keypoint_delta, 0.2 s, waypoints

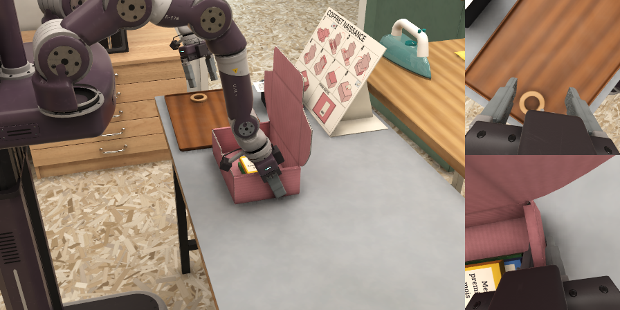R 101 808 1169, 38 92 9, 24 -1 -97, 13. L -109 739 1702, 23 93 -28, -76 -1 -65, 77. Base. Camera 1632, -1 52 86, 100 2 0

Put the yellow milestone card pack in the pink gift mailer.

R500500500502499491498499509 L486514529504503502498503508
